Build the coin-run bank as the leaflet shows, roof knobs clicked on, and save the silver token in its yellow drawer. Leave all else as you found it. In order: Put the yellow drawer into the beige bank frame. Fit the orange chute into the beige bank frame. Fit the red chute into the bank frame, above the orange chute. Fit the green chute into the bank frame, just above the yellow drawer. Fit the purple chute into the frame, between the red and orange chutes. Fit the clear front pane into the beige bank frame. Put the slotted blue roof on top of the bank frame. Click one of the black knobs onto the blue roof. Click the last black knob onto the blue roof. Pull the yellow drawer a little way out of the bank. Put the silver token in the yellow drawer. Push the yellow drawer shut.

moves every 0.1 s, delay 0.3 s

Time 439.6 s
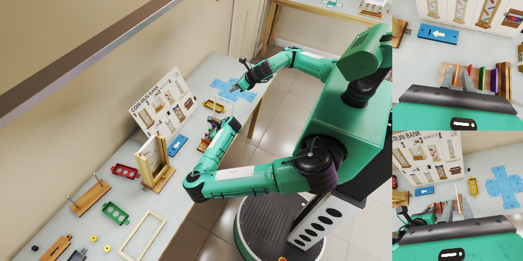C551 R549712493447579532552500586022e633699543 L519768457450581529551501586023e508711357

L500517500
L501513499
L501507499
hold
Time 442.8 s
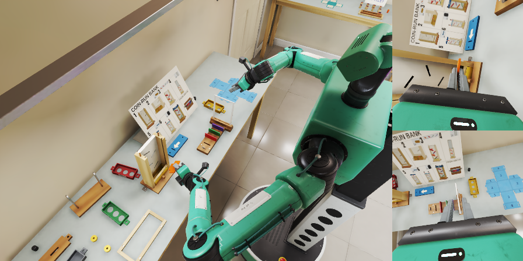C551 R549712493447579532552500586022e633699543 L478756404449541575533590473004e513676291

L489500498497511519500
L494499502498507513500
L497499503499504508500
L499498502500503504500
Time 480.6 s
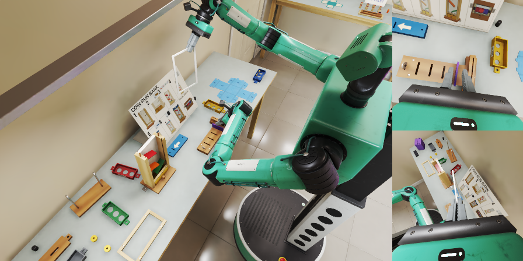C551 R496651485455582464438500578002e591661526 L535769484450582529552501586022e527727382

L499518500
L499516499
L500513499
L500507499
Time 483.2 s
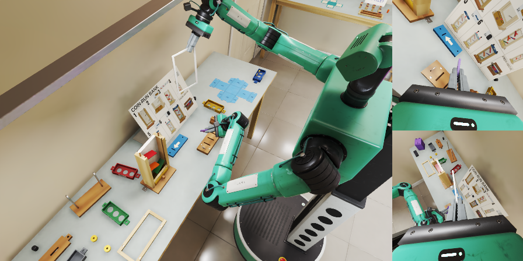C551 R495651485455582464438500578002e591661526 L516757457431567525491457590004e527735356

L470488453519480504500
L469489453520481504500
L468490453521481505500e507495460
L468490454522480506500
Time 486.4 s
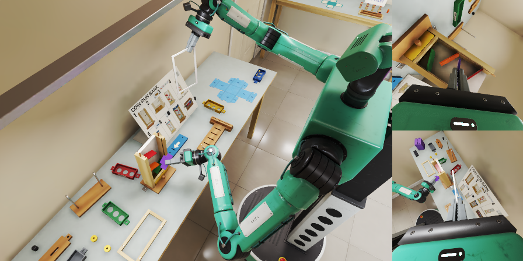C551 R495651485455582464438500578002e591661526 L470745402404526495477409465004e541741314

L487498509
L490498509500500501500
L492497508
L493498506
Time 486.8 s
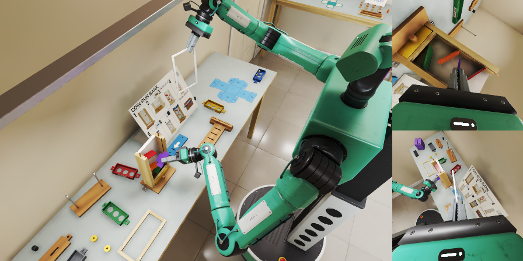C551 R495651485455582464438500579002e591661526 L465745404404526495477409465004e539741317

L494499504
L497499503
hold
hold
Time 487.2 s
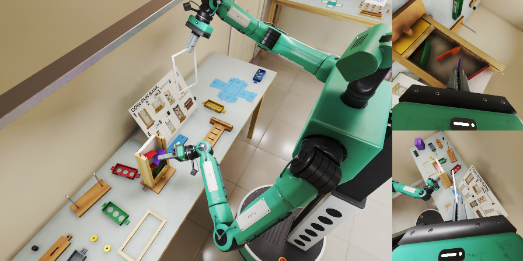C551 R495651485455582464438500578002e591661526 L461744408403526495478409465004e537741321

hold
L501499500
L500499500499500499500
L499499500
L498497500
L499498501
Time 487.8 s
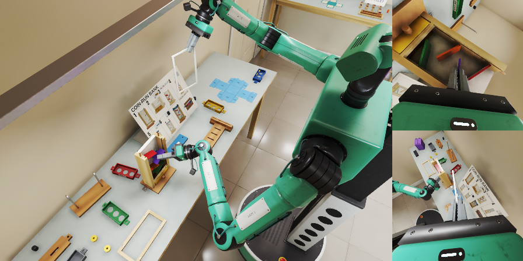C551 R495651485455582464438500578002e591661526 L460744408403526495478409465004e537741322

L501501501
L501502502
L499501502
L497499502
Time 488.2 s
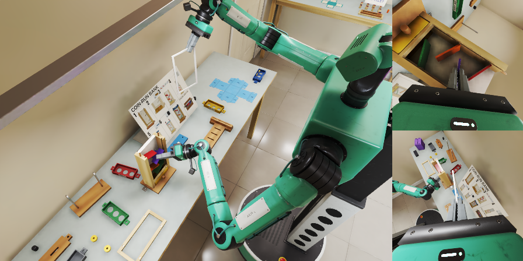C551 R495651485455582464438500578002e591661526 L459744408404527495477409466004e536740323

L495499503
L495499503
L496499502
L497499502
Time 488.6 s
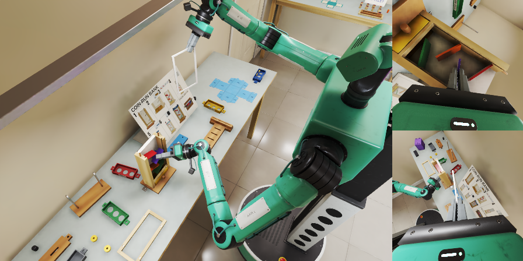C551 R496651485455582464438500578002e591661526 L458745409404526495477409466004e536741323

L498499501
L498499501
hold
hold
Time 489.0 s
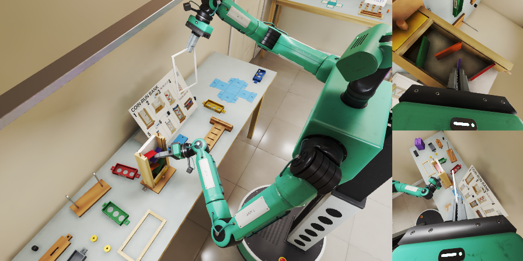C551 R495651485455582464438500578002e591661526 L457745410404526495477409466004e535740325

L500499500
hold
hold
hold
hold
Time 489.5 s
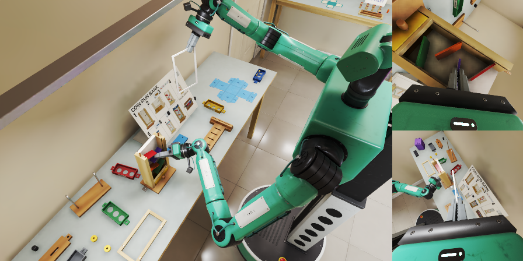C551 R495651485455582464438500578002e591661526 L457745410404526495477409466004e535740325

hold
L501499500
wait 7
R504499486500495500500 L501499500500500500517
R507499472500489500500
R509499459500485500500
R510498452500485500500
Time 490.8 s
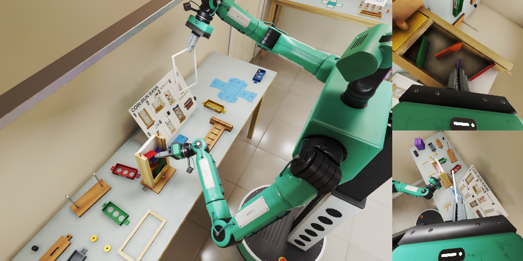C551 R495651485455582464438500578002e591661526 L457745410404526495477409466004e535740325

R511498449500485500500
R512498450500486500500 L503498500
R512499450500487501500 L511496500
R512499450500487501500 L521494500
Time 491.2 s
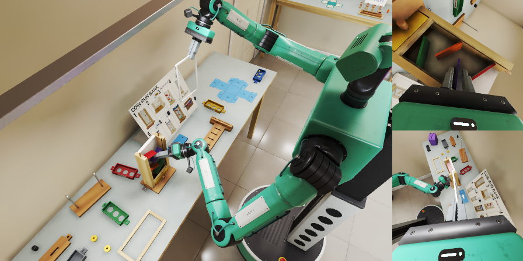C551 R498651470462582457425500566002e586661521 L457745410404527495477409466021e535740325

R512499450500487500500 L529494495
R513498451500487500500 L531494487500500500503
R512499452500486500500 L523492471500500497500
R511499455499485500500 L511490458500499493507
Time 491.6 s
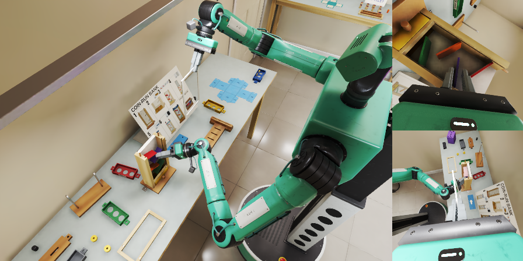C551 R502651448471582450413499550002e580662514 L461743410404527495477409466021e537741324

R509499463499486500500e486502475 L495489451500499492500e497478457
R507499474500489500500 L482489451501500492507
R505499487500493500500 L473489453501500492500
L471489455500500492504
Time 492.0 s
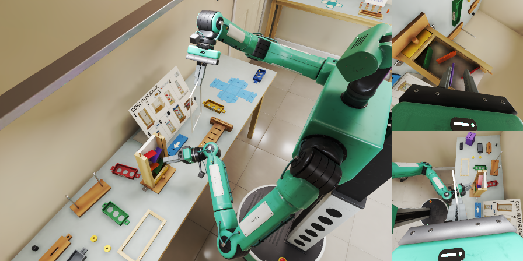C551 R506651428482582446405500531002e574661504 L470740399405531495472410466031e541740313

R503498502 L469489457500500493500
L468490458500500493500
L468491458501499493500
L469491460501499492500
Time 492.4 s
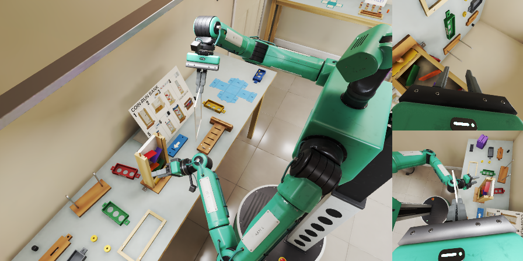C551 R507651421489582444402500520002e571661499 L459737379410542495462414465042e538728295

L475492467500500492500e494472483
L483494476500500494500e494478488
L492496488500500497500e497489495
L499498496e499499500
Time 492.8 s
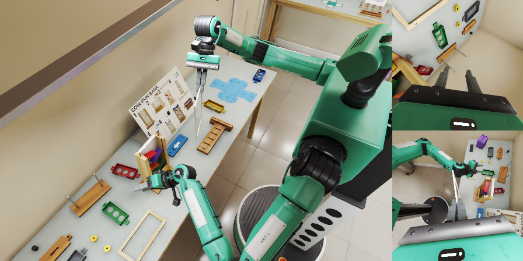C551 R508651421488582444402500520002e571661499 L445733362415552495453419464042e537715284

hold
L502499501500500500500
hold
hold
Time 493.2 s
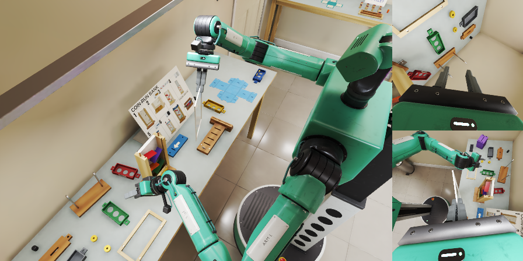C551 R508651421488582444402500520002e571661499 L440732355418557495448422464042e535708280

R502499501 L502499500
R503499502
hold
hold
hold
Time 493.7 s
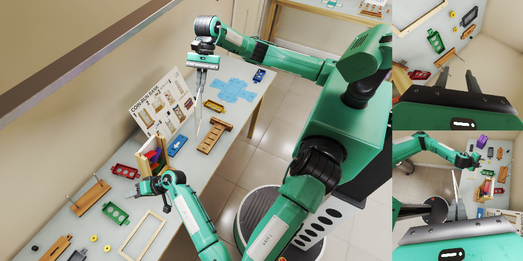C551 R508651421488582444402500520002e571661499 L440732355418557495448422464042e536709280

hold
B501504498
B502513493
B503524487
B505533482
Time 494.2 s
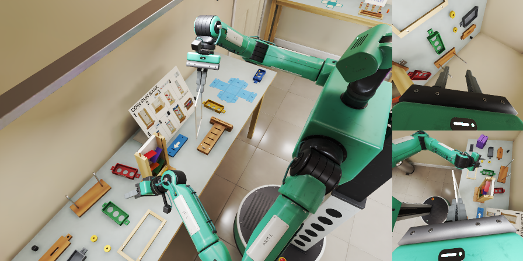C551 R508651421488582444402500520002e571661499 L440732355418557495448422464042e536708280

B506542478
B508550474
B509556470
B510560468
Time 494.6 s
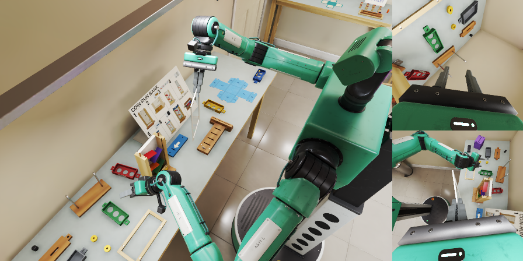C551 R504651420486582444403500523002e569661494 L434732355418557498447422466042e526708277

B510563466
B511565465
B511565465
B511563466
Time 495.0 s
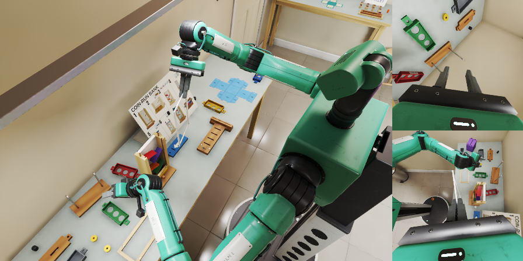C551 R491651413482582446405500531002e563661483 L416732355418557505444422470042e502709270

B510559468
B509555471
B507549474
B506541478
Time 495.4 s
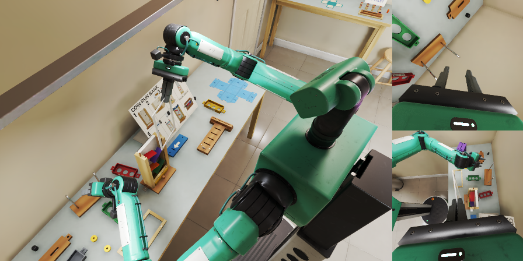C551 R475651408477582448409500541002e554661470 L395732358419557513441423476042e472709264

B505531483
B504522488
B502512493
hold
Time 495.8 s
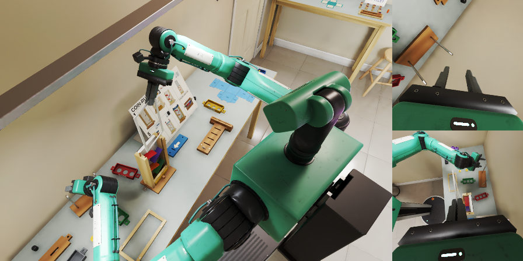C551 R463651405473582450412500548002e547661461 L379732362420557520440423481042e448709262

hold
hold
hold
hold
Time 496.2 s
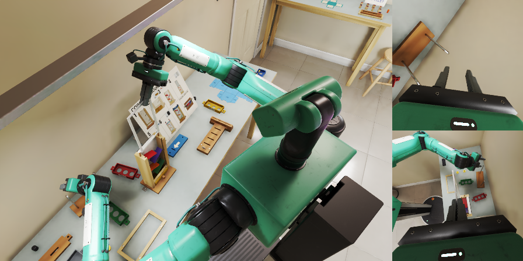C551 R460651405471582450413500550002e545661459 L375732363421557522439423482042e441709262

hold
hold
hold
R506511506 L496503493491502501500
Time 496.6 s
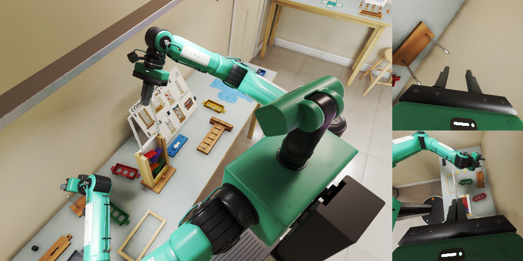C551 R460651405471582450413500550002e545661458 L375732363421557521439422482042e442709262

R508522511500501500500 L489509486481504501500
R506525511 L480515477473506500500
R504519506 L474519471469507499500
R503512502 L470521465470508498500
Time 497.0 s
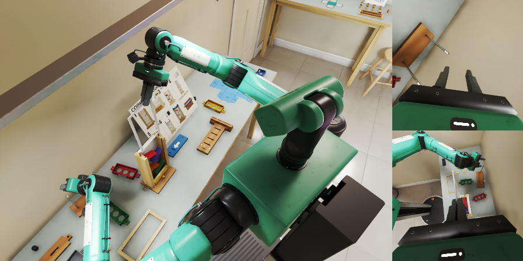C551 R461652405471582451413500550002e545662459 L374733362421558520440421486042e441708262

R502506500 L470522465473508497500
R502503500 L470522465475508496500
L471523468476508494500
L471524468476508493500
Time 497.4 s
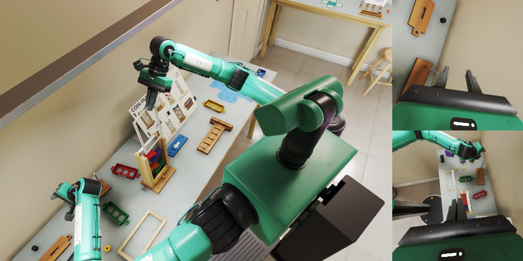C551 R462661409471582451414500551002e549669462 L363741351423563503439425525042e438702262

L472524468477508492500
L472526469478509492500
L474528470478510490500
L476530473477511488500
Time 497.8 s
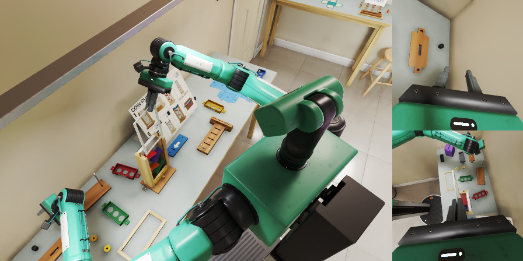C551 R462662409471582451414500551002e549670462 L350752337427568488439445557042e436699264

L479529477478511487500
L487524485483509490500
L494516492488507493500
L499509496493504495500
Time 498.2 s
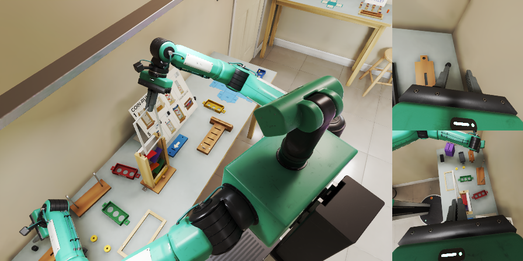C551 R462662409471582451414500551002e549669462 L338764324435572475443476579042e434701270

L500504497496502497500
L501501499498501499500
L501500500499501500500
L501499500
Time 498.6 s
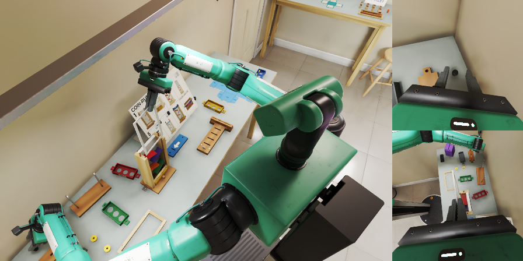C551 R462662409471582451414500551002e549669462 L334773320442574468450499587042e432704278

hold
hold
hold
hold
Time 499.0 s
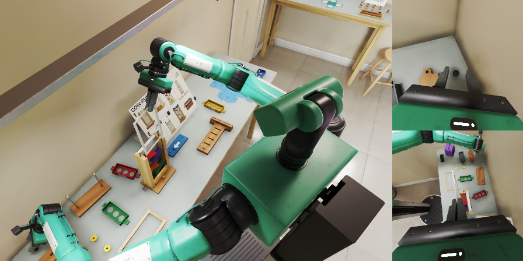C551 R462662409471582451414500551002e549669462 L333774320442574467452501588042e432705278

L502497500
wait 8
R502500500
R500501501499501501500
R499502502
R499503502
R500504500
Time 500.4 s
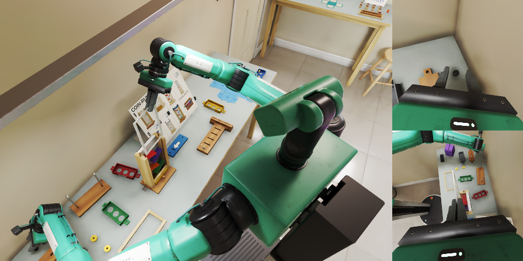C551 R462662409471582451414500551002e549670462 L334773320442574467452501588042e432704278

R501504499
R502503499
R503502500
R502502500
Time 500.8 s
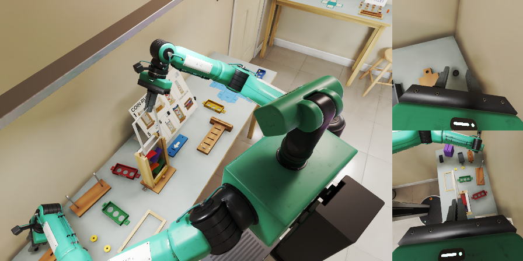C551 R461664409470582450414500552002e549671462 L334773320442574467452501588042e432704278

R502502500
hold
R501501499
R501501499
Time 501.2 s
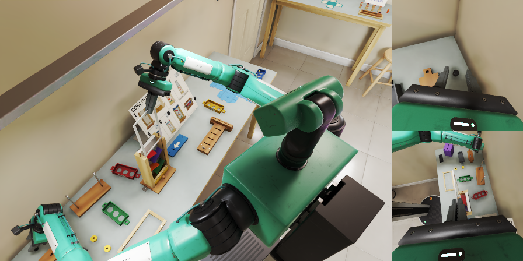C551 R461666409470582450414500552002e550672463 L334773320442574467452501588042e432704278

R502501499499500501500
R502501500
R503501501499500501500
R503501501499500501500
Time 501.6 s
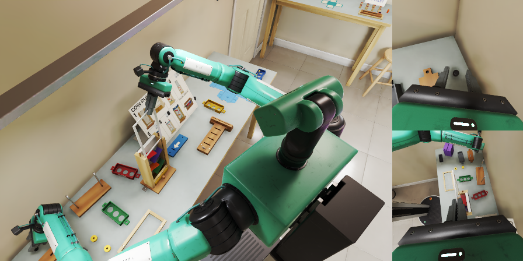C551 R460667409470582450414500552002e550673462 L334773320442574467452501588042e432704278

R503501502499500501500
R502501501
hold
R502499500
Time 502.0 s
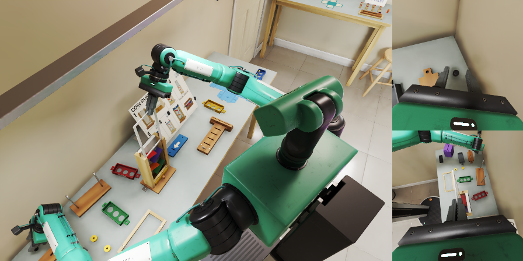C551 R461668409469580449414499552002e550674463 L334773320442574467452501588042e432704278

hold
hold
R503503502499500501500
R504510504498500501500
R504519504498500501500
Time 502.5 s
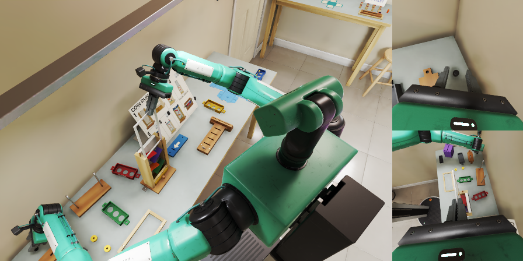C551 R461669410469580449414499552002e551675463 L334773320442574467452501588042e432704278

R503526502
R502533500
R502535500499500500500
R502536500
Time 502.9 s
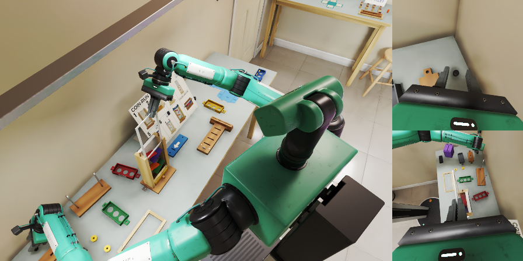C551 R462675411468579447414500552002e553679464 L334773320442574467452501588042e432704278

R502535500
R502536499
R501535499500500501500
R502536499
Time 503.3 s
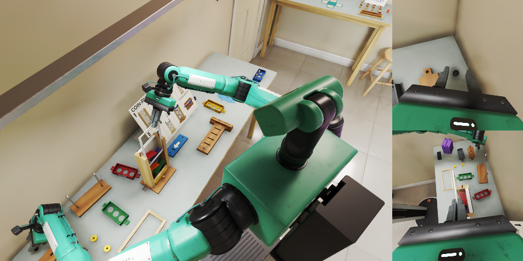C551 R462690411468578447414500552002e557688465 L334773320442574467452501588042e432704278

R501535499
R501535499
R501534499
R501530499
